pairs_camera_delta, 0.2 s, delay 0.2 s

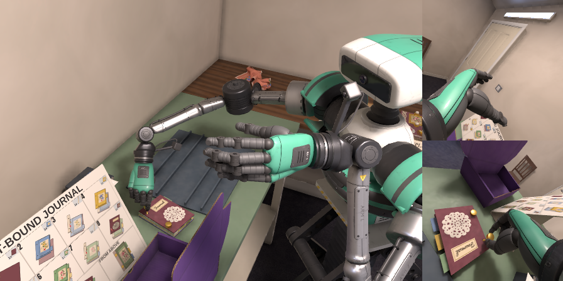R -201 203 1303, -7 83 55, 5 56 -83, 7, tips 15 30 124, 16 60 126, 7 44 66, -10 42 58, -21 41 53. L 29 -8 675, -90 -20 39, 44 -28 86, 96, tips 15 12 123, 21 -106 124, 4 -106 125, -13 -107 122, -28 -104 102. Base. Camera 979, 6 -83 -56

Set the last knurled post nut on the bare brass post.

R: position x=-2 y=+7 z=+7 rotation rx=+0.2 ry=+0.3 rz=-0.5 grip=-7 thumb thumb_x=+0 thumb_y=+5 thumb_z=-1 index index_x=+1 index_y=-5 index_z=-1 middle middle_x=+0 middle_y=+0 middle_z=+0 ring ring_x=+0 ring_y=+0 ring_z=+0 little little_x=+0 little_y=+0 little_z=+0 | L: position x=+0 y=+0 z=+0
